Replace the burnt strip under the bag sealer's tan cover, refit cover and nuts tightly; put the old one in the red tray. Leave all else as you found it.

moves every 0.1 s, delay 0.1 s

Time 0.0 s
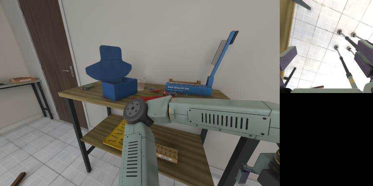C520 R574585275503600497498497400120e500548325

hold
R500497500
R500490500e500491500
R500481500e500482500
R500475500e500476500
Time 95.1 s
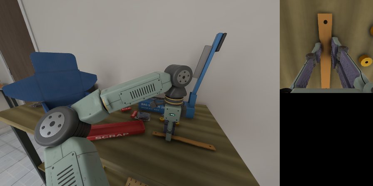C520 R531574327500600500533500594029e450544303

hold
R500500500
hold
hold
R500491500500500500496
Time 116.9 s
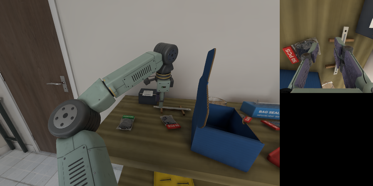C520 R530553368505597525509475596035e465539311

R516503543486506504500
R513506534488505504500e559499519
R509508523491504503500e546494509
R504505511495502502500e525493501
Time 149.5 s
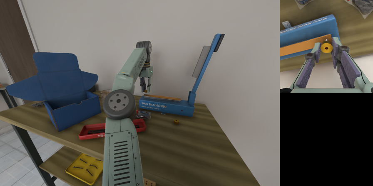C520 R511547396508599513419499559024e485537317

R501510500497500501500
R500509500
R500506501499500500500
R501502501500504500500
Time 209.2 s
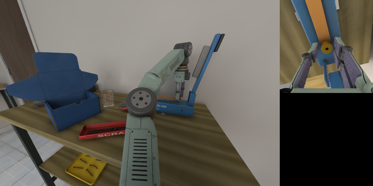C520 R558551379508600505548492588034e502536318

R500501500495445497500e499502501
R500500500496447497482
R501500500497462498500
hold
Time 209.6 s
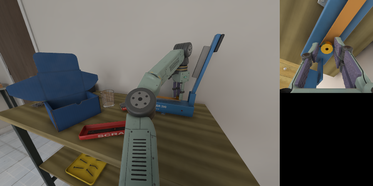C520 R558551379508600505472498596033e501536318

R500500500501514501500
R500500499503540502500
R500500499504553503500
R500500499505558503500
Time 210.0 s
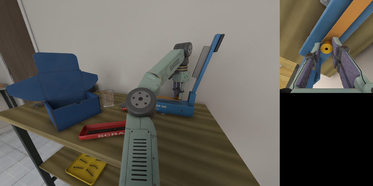C520 R558551379508600505480497598024e502536318

R500500499506558503500
R500500499506556503500
R500500499506556503500
R499500499506556503500
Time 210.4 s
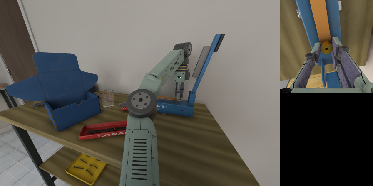C520 R558551379508600504564492576024e503538319

R499500499506558502500
R499500499505558502500e496500500
R499500499505556502500
R499500499505557503500
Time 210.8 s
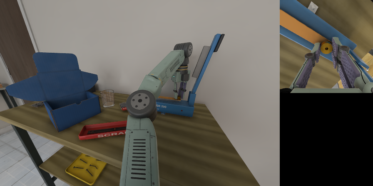C520 R559551379508600505599492506024e502538319

R499500500505557503500e498500500
R499500500505557503500
R499500500505556503500
R499500500504554504510e501499499
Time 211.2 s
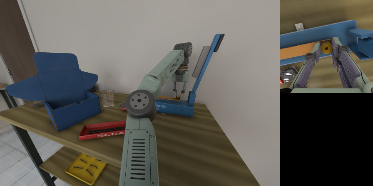C520 R559551380509599506574498432024e502539320

R499500500503537503500
hold
R499500500500486500500
R499500500498460499500
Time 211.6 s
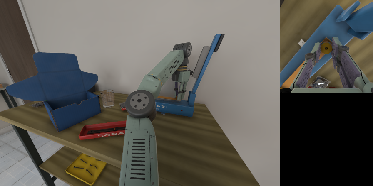C520 R559551379509599505540501408024e502538320

R499500500496446498500
R500500500495444497500
R501500500495445497500
R500499500496444497500
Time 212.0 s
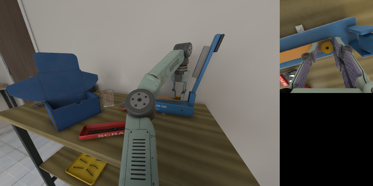C520 R558551379508600505586496450034e502537319

R500499499496445497500
R500500500495445497500e500500500
R500501500495443497500
R501501500495443497500e501502501
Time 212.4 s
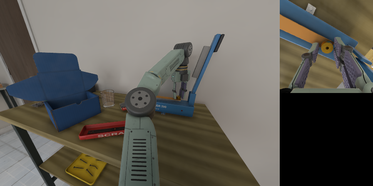C520 R558551379508600505596491526034e502536318

R500500499495444497500
R500500499495444497500e500502501
R500500500496444497500
R501500500496444497500
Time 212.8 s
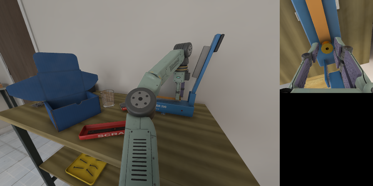C520 R558551379508600505538492592034e501536318

R500499500495445497500e501501500
R500499500495447497482
R500501501497463498500
R500500500499483499500
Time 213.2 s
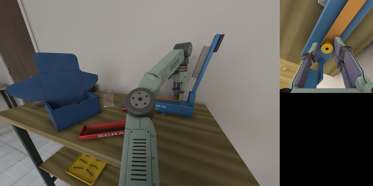C520 R558551379508600505464498593033e502536318

R500500499501514500500
R500500499503540502500
R500500499504554503500
R500500499505558504500
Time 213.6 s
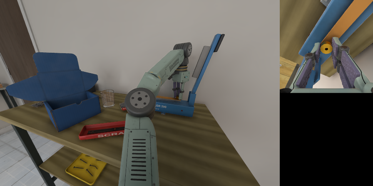C520 R558551379509600505490496599024e502537319

R500500499505557503500
R500500499506557503500
R500500499506557503500
R500500499506558503500
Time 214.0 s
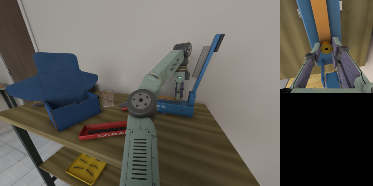C520 R558551379508600504556492583024e503538319

R500500499506558502500
R499500499506558502500e494500500
R499500499505557502500
R499500499505557503500
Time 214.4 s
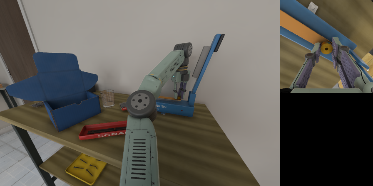C520 R559551380508600505600492506024e502538320

R499500499505556503500e497498500
R499500499505558503500
R499500499505558504500
R499500499504555504510
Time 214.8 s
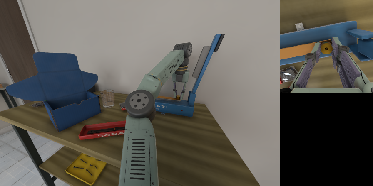C520 R559551380509599506574497433024e502539320

R499500499503539503500
R499500500502522502500
hold
hold
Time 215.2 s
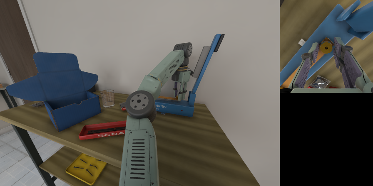C520 R558551380508600506536502407034e502539320

hold
hold
R500500500499478498500
R500500500497456497500
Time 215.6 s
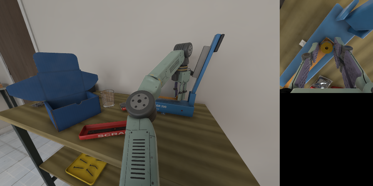C520 R558551380508600506538502407034e502539320

R499500500496446497500
R500499499495444497500
R500499499495444497500
R500500500495444497500
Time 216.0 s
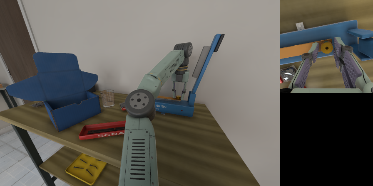C520 R558551379508600506591495459034e502538319

R500500500495444497500
R500500500496444497500
R501500499496443497500
R500500499496443497500e499500500
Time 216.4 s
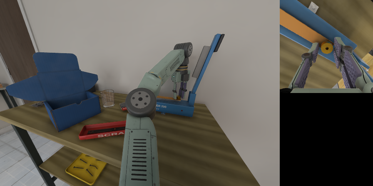C520 R558551379507600506589491545034e502536318

R500500500495444497500
R500500500495444497500
R500500500496445497500e500500500
R500500500496445497500
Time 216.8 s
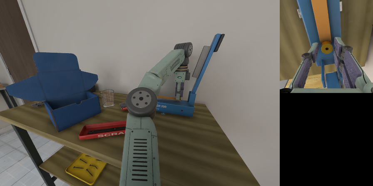C520 R558551379507600505529493596034e502536318

R500500500495445497500e501502501
R501500500496446497482
R501500500497461498500
hold
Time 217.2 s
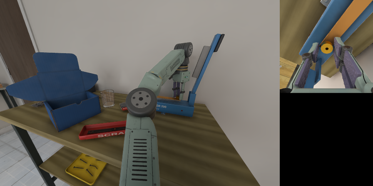C520 R559551379507600505464498593031e502536318

R500500500501515500500
R500500499503540502500
R500500499504554503500
R500500499505556503500
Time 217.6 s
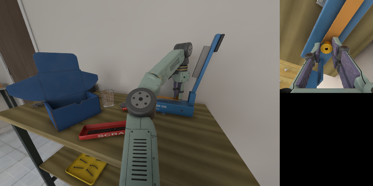C520 R558551379508600505501495600024e502536318

R500500499505557503500
R500500499506557503500
R500500499506556503500
R500500499506556503500
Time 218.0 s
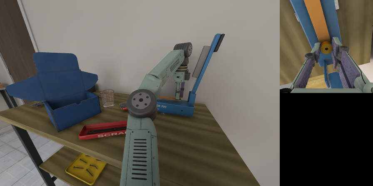C520 R558551379507600504565492575024e503538319

R500500499505557503500
R499500499505556502500
R499500499505556502500e495498500
R499500499505556502500
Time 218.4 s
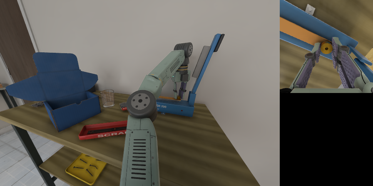C520 R558551380507600505600493496024e502538320

R499500499505556503500
R499500499504556503500
R499500499504556504500e500499499
R499500499504553504510
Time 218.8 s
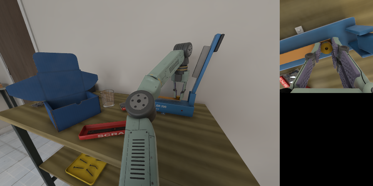C520 R559551380509599505567498426024e502539320

R499500499504538503500
hold
R499500501499486499500
R500500501497461498500
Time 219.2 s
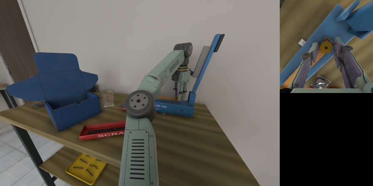C520 R558551380508600506546501411034e502539320

R500500500496448497500
R500500499496445497500
R499500500495444497500
R500500500495445497500
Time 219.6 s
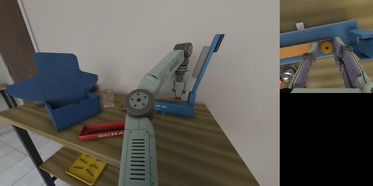C520 R558551379508600506595495468034e501537319

R501500500495444497500
R501500499496443497500
R500500499496444497500e499500500
R499500500495444497500
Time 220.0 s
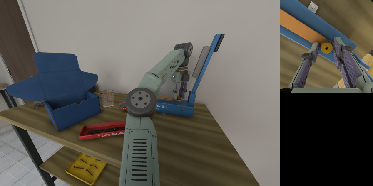C520 R558551379507600506589491545034e501536318

R500500500495444497500
R501500500496443497500e500500500
R501500499496445497500
R500501500495445497500e500502501
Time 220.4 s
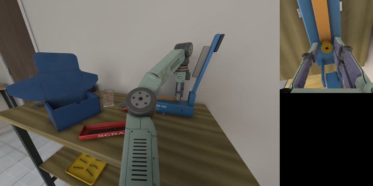C520 R559551379507600505529493595034e502536318

R500500500495444497500
R500500500496448497482e500501501
R500499500497463498500
hold
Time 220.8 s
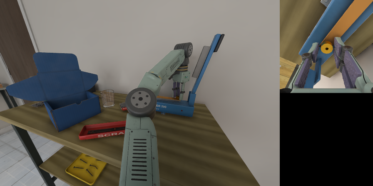C520 R558551379508600505465498594033e502536318

R500500500501514501500
R500500500504540502500
R500500500505554502500
R500500500505556503500
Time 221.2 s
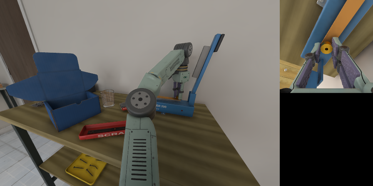C520 R558551379508600505501495600024e502537319

R500500500505557503500
R500500499505557503500
R500500499506556503500
R500500499506556503500
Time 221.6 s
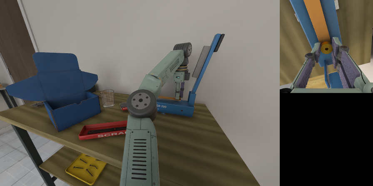C520 R558551379508600504566492575024e503538319

R500500499505555502500
R500500499505557502500e495499500
R500500499505556502500
R500501499505556503500
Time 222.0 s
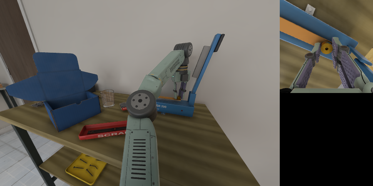C520 R558551380508600506600493495024e502538320

R499501499504556503500
R499501499504556503500e498499499
R499501499504555503500
R499501499505553504510
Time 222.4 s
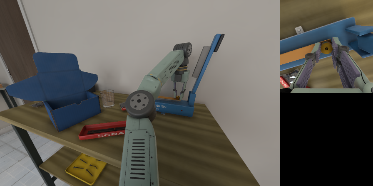C520 R559551380509599505573497432024e502539320

R499501499504538503500
R499500500502520502500
R500500500501508501500
hold
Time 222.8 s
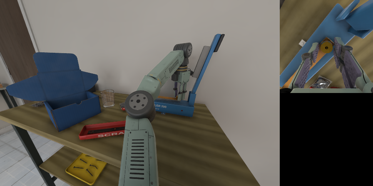C520 R558551380508599506535502406034e502539320

R500500500500500500500
hold
hold
R500500500498478499500
